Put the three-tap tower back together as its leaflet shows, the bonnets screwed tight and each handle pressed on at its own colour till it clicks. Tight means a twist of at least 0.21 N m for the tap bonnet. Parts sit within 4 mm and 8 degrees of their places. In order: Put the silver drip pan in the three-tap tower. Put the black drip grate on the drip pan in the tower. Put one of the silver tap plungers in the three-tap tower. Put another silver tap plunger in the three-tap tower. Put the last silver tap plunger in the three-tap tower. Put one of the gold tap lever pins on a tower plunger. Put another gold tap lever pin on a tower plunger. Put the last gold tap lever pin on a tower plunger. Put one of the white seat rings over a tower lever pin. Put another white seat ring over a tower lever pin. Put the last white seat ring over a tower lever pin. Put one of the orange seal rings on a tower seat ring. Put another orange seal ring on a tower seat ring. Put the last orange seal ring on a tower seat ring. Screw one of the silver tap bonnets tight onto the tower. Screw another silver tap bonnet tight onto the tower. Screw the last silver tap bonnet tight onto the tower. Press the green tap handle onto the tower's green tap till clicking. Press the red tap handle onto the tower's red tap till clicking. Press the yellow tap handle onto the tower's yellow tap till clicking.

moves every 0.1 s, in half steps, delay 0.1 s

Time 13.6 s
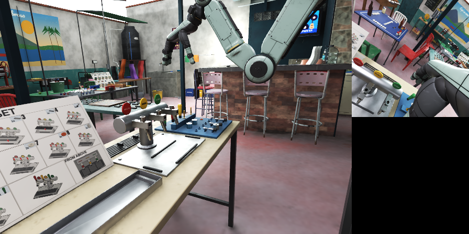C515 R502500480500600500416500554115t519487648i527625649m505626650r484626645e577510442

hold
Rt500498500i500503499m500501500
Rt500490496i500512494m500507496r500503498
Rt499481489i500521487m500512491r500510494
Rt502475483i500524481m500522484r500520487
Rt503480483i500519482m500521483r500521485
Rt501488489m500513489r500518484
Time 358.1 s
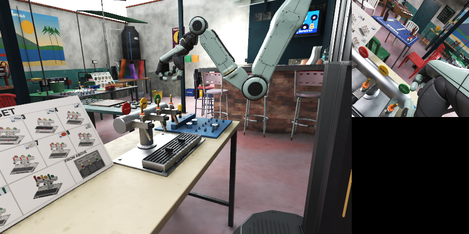C515 R493520486497600502407496536010t522536629i523577631m508552589r487549580e581530468

R500460500e502460500
R500460500e502460500
R500460500e502460500
R500456500e500458500
R500458500e500458500
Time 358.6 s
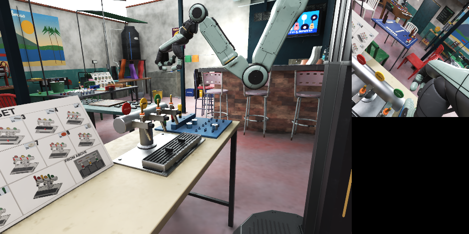C515 R493509486497600502407496536010t522536629i523577631m508552589r487549580e580518468

R500458500e500460500
R500460500e500460500
R500460500e502460500
R500462500e504460500
R500464500e506460499
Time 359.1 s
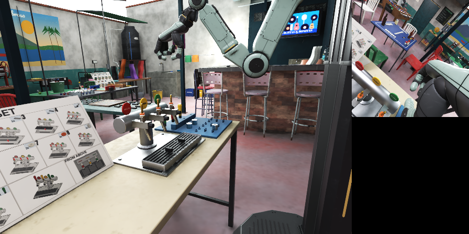C515 R493498486497600502407496536010t522536629i523577631m508552589r487549580e580507468

R500474500e510466499
R500486500e508480499
Re502496500
hold
hold
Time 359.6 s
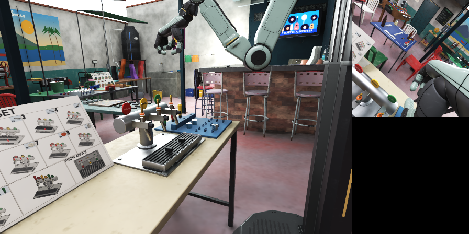C515 R493493486497600502407496536010t522536629i523577631m508552589r487549580e582500468

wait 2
Rt500499502i500502503m500500502
R500500500t500491511i499513513m499502516
Rt500474519i501531519m498517540
Rt499462516i504538513m499552553
Rt500466507i508531503m501567540
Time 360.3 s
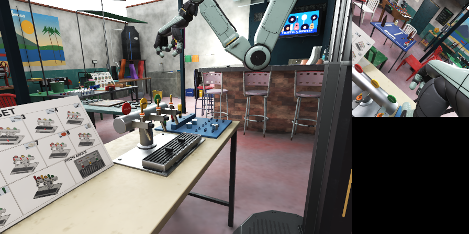C515 R492493486497600502407496536031t523524641i523594646m507555610r487549580e582500468

Rt497478500m502546516
Rt498490498m501525501
hold
Rm500506500
Rt500501500i500499500m500499500
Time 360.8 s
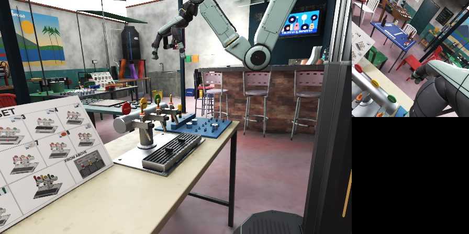C515 R492493486497600502407496536115t520488648i530625649m508624649r487549580e582500468

R505512510500496500500t500508501i500494500m500494500
R515532525500490500500t500512501i500491500m500491500
R522552540500484500500t500513501i500490501m500490501
R527564550500480500500t499511500i500490500m500489500
R532572555498478500500t499510500i500489500m500489500
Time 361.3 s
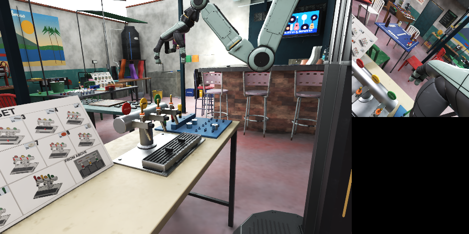C515 R495500491497600502404497529097t520500649i530615650m508616650r487549580e588502469

R534578559498478500500t500511500i500489500m500489500
R534580559500478500500t500511500i500490500m500490500
R532580559502478500500t500511500i500490500m500490500
R532578559502478500500t500510500i500490500m500490500
R534578559500476498500t500509500i500489500m500489500
